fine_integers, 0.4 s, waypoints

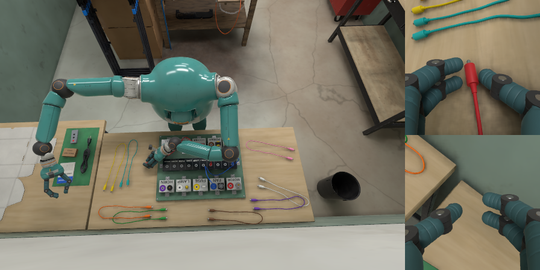R 525 -601 968, 80 15 -58, 47 -77 44, 21, tips 0 -20 146, 12 19 147, -12 18 146. L 351 -221 839, 26 -78 -57, -90 2 -44, 17, tips 0 15 143, 12 -18 146, -12 -18 147. Base. Camera 644 104 1951, -38 1 -93, 3 100 -1
52477,-60070,96784,24570,9858,13360,2112,0,-1985,14555,1151,1884,14674,-1152,1790,14611,35144,-22059,83925,15722,-19952,12473,1659,0,1538,14327,1151,-1815,14630,-1152,-1846,14663,0,0,0

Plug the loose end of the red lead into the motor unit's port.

52543,-60107,96726,24575,9858,13359,2121,0,-1994,14553,1152,1893,14669,-1152,1790,14605,35382,-21971,82621,15844,-20006,12410,1083,0,1471,14538,1151,-1308,14681,-1151,-1396,14663,-3,-3,0
